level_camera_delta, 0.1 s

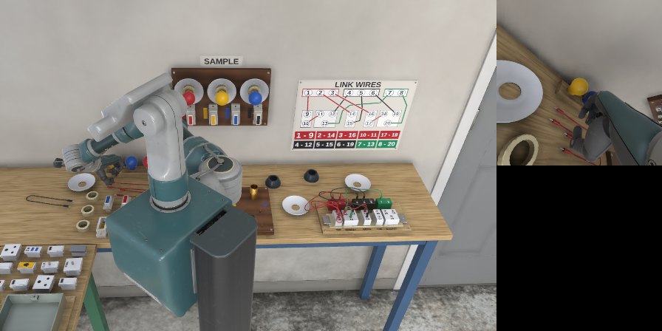R -438 1025 1180, 32 95 3, 20 -10 97, 7, tips 18 31 107, 18 62 108, 7 43 74, -10 40 66, -22 39 60. Base. Camera 1916, 2 63 78, 100 -3 0

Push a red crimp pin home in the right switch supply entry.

R497503499501499506498t500502499i500498499m500500500r500500500l501500500 B500500500
